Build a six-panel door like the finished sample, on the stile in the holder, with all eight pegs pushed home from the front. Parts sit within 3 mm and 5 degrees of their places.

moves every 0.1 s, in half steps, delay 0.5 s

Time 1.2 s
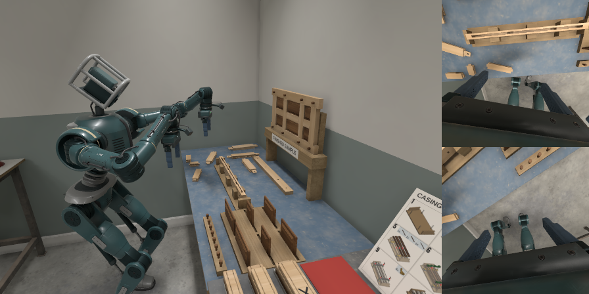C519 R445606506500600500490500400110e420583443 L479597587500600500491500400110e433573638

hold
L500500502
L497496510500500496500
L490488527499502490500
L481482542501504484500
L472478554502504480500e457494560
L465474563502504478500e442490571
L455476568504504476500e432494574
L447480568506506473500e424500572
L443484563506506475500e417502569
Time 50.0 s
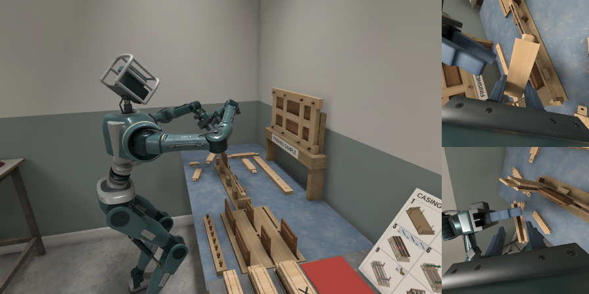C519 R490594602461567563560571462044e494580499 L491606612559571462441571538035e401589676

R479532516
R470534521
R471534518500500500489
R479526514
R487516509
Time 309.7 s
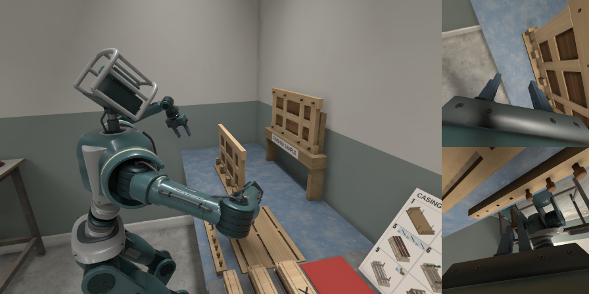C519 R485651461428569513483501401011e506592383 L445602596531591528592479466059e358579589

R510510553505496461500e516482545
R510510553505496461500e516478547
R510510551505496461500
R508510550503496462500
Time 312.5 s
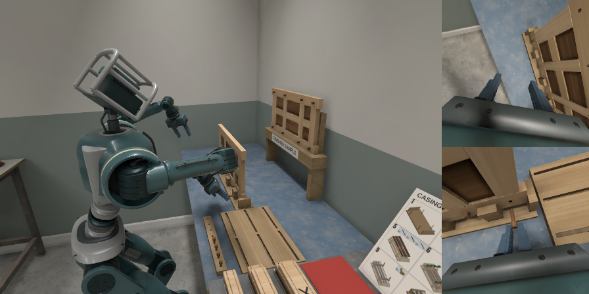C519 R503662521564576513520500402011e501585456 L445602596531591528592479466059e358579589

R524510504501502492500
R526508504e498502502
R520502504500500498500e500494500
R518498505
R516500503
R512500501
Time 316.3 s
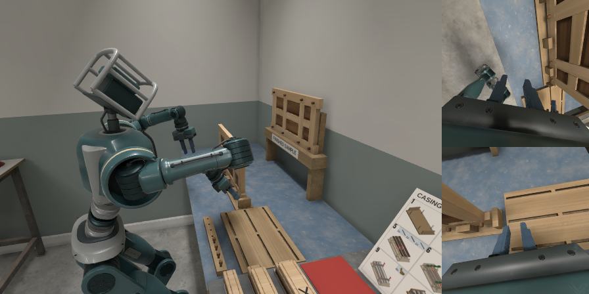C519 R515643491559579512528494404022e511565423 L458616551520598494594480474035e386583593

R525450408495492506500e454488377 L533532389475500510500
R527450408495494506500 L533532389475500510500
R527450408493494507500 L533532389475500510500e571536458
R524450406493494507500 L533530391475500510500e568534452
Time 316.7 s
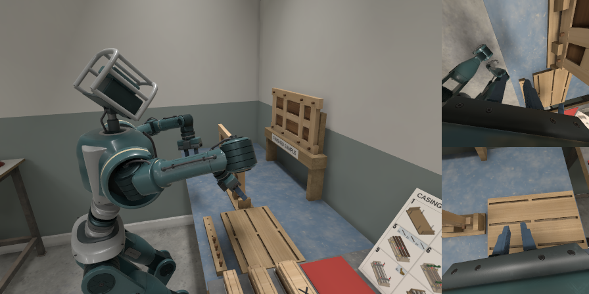C519 R521632471555583511533491406022e508558398 L465623528513596476596482478035e404588590

R525450408494492504500 L531530391477502510500
R527450408494492504500 L531530391477502510500
R527450408493494507500 L533530391477500510500
R525452408493494507500 L533530391477500510500
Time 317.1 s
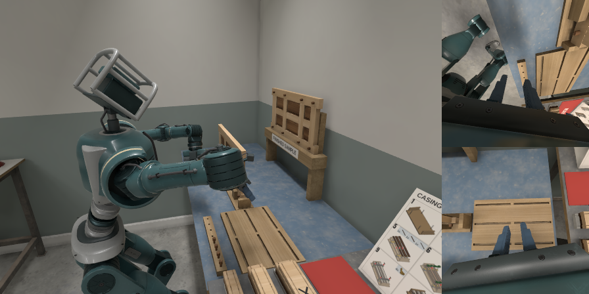C519 R526621452550586511539489409022e498558372 L472630504505591459597486481035e421596582

R523456418494494504500 L533530391477500510500
R520462430494494504500 L533530391477500512500
R514472451494496504500 L533534393477500512500
R510484469496496502500 L532536399477500510500
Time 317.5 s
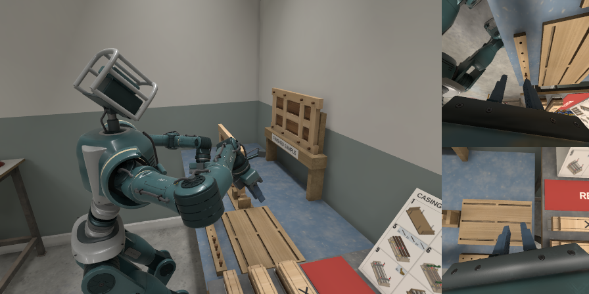C519 R531611432546588510544487411022e485568355 L479636481497583444598491482035e434604570

R505492484 L524540428481500508500e513534439
L515542461488500505500
L507536487494500502500
L502522498
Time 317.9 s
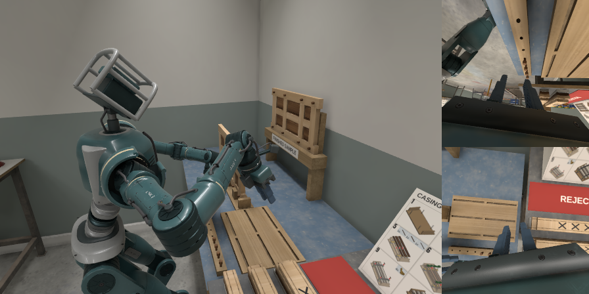C519 R535603417542591509549486414022e478574349 L486644455489570430598498482035e443614553

L502510502
hold
hold
hold
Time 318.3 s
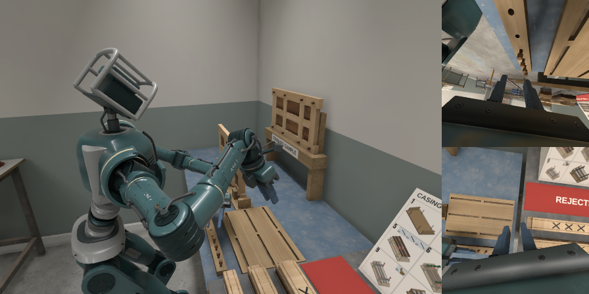C519 R536602416542590509550486415022e477575348 L488651447486564425598500482035e445620543

L500500500
hold
hold
L498512498498498500500
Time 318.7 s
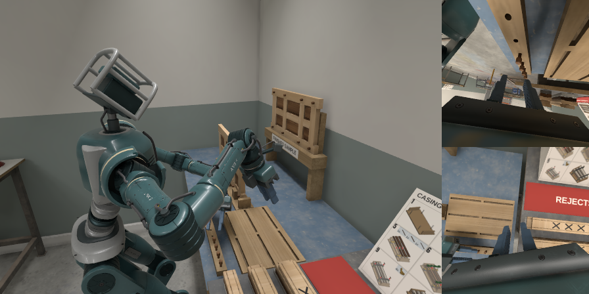C519 R536602416542590509550485414022e477575348 L489652447486564425598500482035e445620543

L498526498496498500500
L498540500
L500542500500500500489
L498536498500500500500
L500524500
hold
L500502500
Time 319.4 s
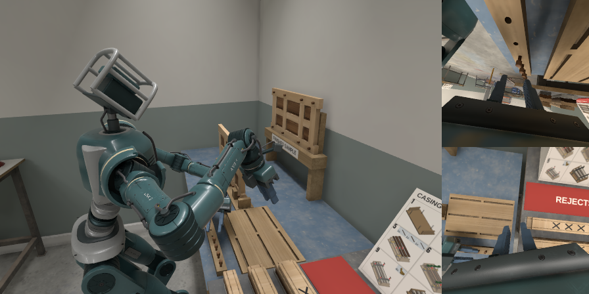C519 R536602416542590509550485414022e477575348 L488656447487563424599500483035e443623542

hold
L500500500500500500476
hold
hold
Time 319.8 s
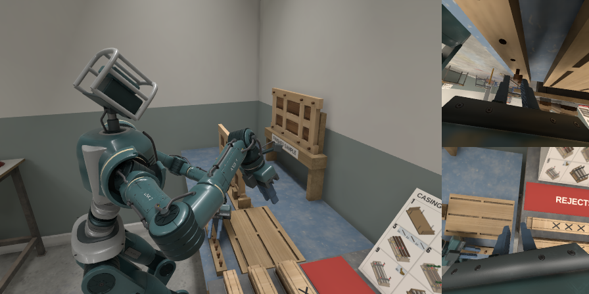C519 R536602416542590509550485414022e477575348 L488663447487563423599500483024e441626541

hold
hold
hold
L500494500
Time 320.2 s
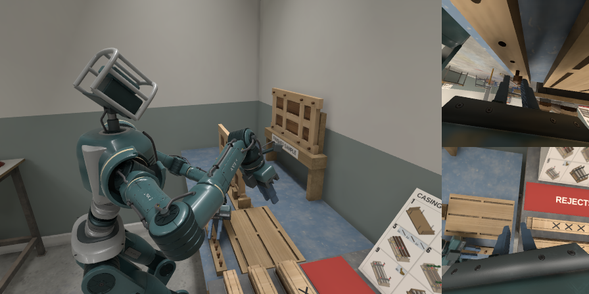C519 R536602416542590509550485414022e477575348 L488663447487563423599500483016e441626541

L500480500
L500464500
L500452500
L500454500
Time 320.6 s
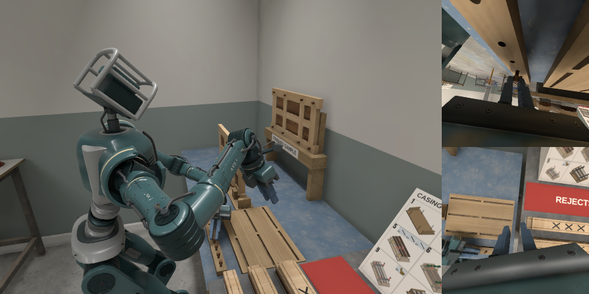C519 R536602416542590509550485414022e477575348 L488663447487563423599500483011e441626541

L500466500
L500482500
hold
hold
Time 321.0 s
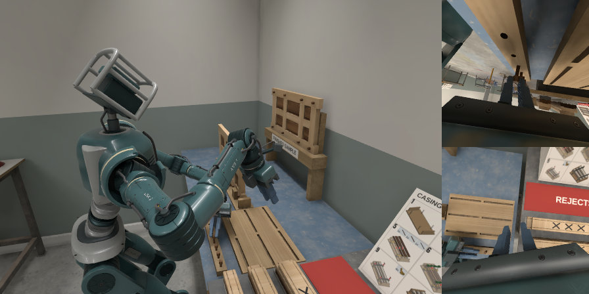C519 R536602416542590509550485414022e477575348 L488657447487563423599500483011e443623543

hold
L498498504502502496500
L499494514503502490500
L497488540507502483500e493480541
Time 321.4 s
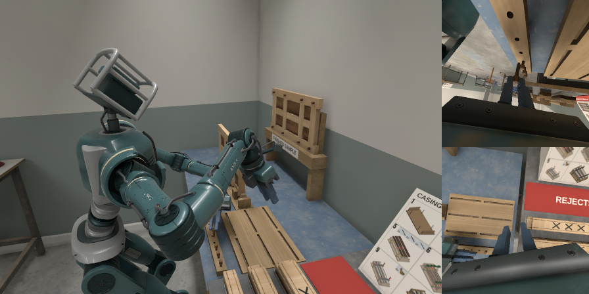C519 R536602416542590509550485414022e477575348 L488651447487563423599500483011e444621543

L496482569508504479500
L491476593512506475500
L490474605514508473500
L491474611516510471500
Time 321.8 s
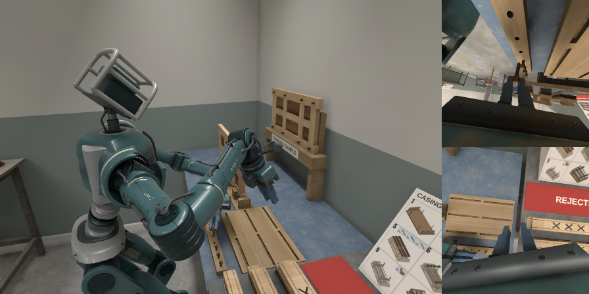C519 R536602416542590509550485414022e477575348 L488651448488564424598497482011e443621545

L491472611516510471500
L491472611516510473500
L491472611516510475500
L489472613518512474500e441460561
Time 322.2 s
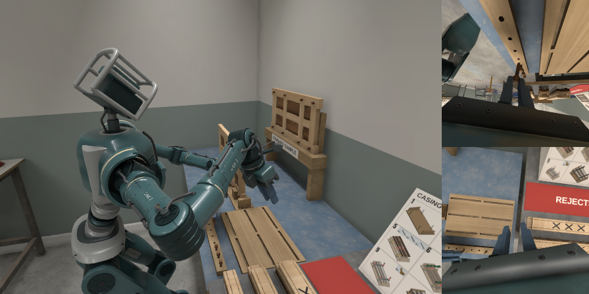C519 R536602416542590509550485414022e477575348 L487646466498571430596481478011e438615560

L491472613520512472500e436458557
L491472613520512474500
L491472611520512476500
L491472613520512476500
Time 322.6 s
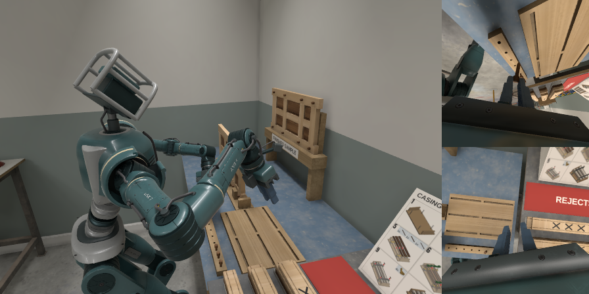C519 R536602416542590509550486414022e477575348 L485640489509578438588465468011e426609574

L491472611522512476500
L489472613522512476500
L491470613524512476500
L491470613524512478500
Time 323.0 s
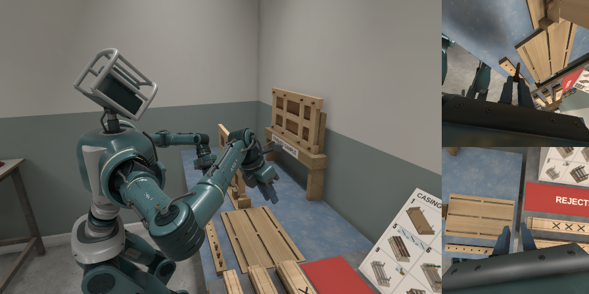C519 R536602416542590509550485414022e477575348 L483634513520584449577455455011e412601585

L491470613526512478500
L491470613526512480500e443472509
L491470613527514482500e446472506
L491470613527514482500
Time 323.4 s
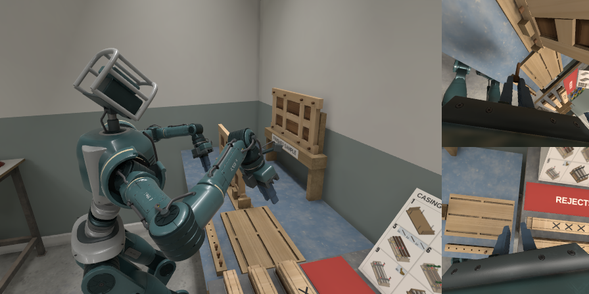C519 R536602416542590509550485414022e477575348 L481628537531586460564450441011e397595591

L489470613527512482500
L489470613529512484500
L491470613529512484500
L491470613529512486500
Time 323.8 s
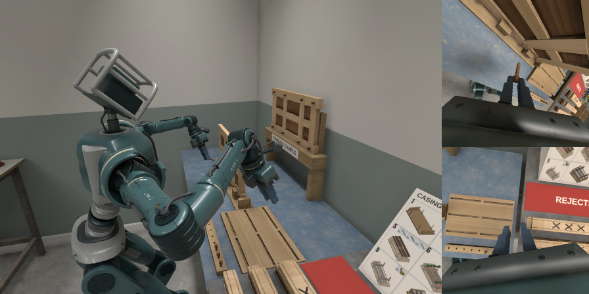C519 R536602416542590509550485414022e477575348 L479622561541587474550454427011e385590593

L489468613529510486500
L491468615529510488500
L491468615531510487500
L495470615531512487500
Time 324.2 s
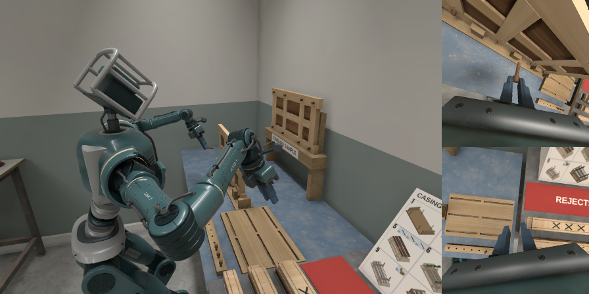C519 R536602416542590509550485414022e477575348 L476615585550586487538465414011e376587593

L499472610531510489500
L513482587527508492500
L525496556522506494500e524496504
L530504530
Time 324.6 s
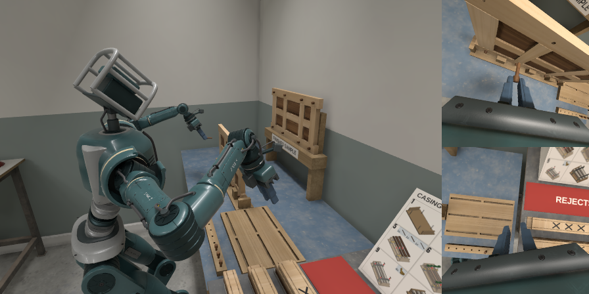C519 R536602416542590509550485414022e477575348 L474609609557582500528481406011e373585592

L527506512
L516506505502500500500
L508502501
L504500500
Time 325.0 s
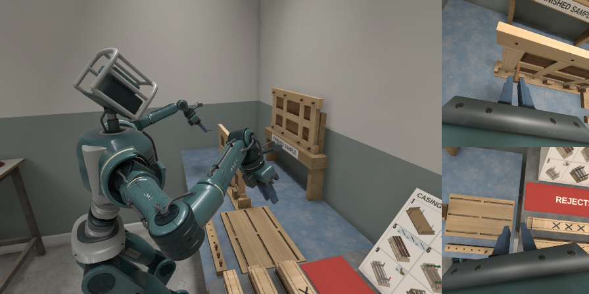C519 R536602416542590509550485414022e477575348 L476605628562578512521498402011e376585593

hold
hold
L500500500
hold
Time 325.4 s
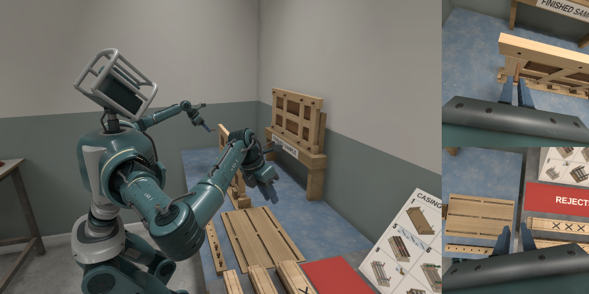C519 R536602416542590509550485414022e477575348 L480606630562577513521500402011e380585593

hold
L506500504498500502500
L512500505498500504500
L517500507500500504500
L517500507500498504500
L517498507
L516498505
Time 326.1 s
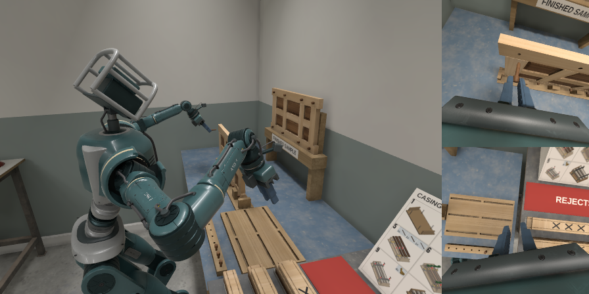C519 R536602416542590509550485414022e477575348 L480606630562577513521500402011e381585593

L516500505
L518500505
L520500504
L520500504
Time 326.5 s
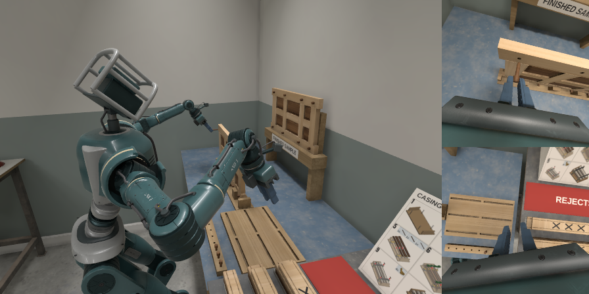C519 R536602416542590509550485414022e477575348 L484606631560579513521500402011e387585593

L514500503
hold
hold
hold
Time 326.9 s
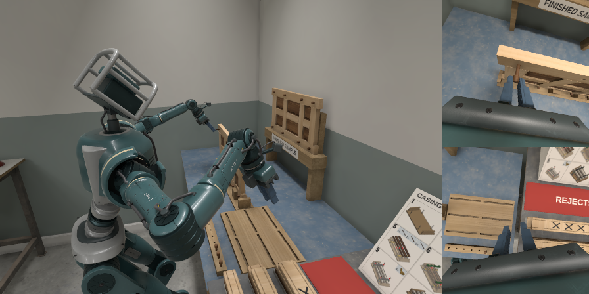C519 R536602416542590509550485414022e477575348 L488606632560579513521500402011e391585593

L506500502
L510500501
L514500503
L516500505
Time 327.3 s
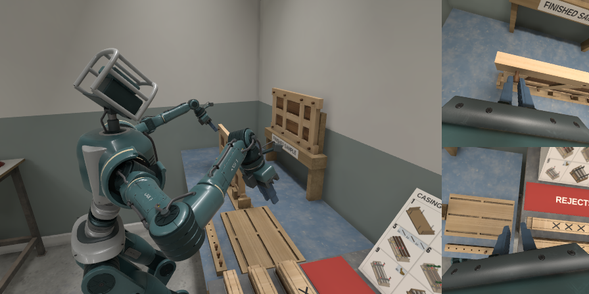C519 R536602416542590509550485414022e477575348 L490606632560579513521500402011e393585593

L524500504
L529500506
L520500504
L508500501500500500500
